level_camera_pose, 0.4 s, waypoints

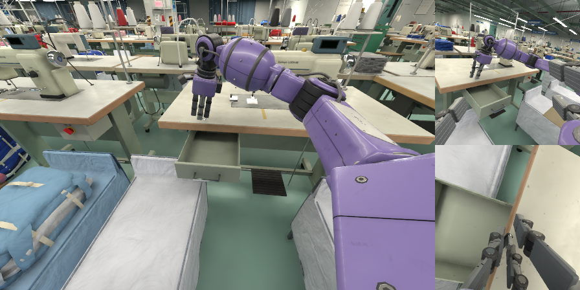R -72 309 594, -20 97 13, -1 -13 99, 11. L -314 109 149, 76 7 64, 61 -39 -69, 128. Camera 479, 0 62 78, 100 0 0
R482577398480597513499487599011 L421527287576507564561461431128

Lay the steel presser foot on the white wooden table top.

R475575427472591530537482591008
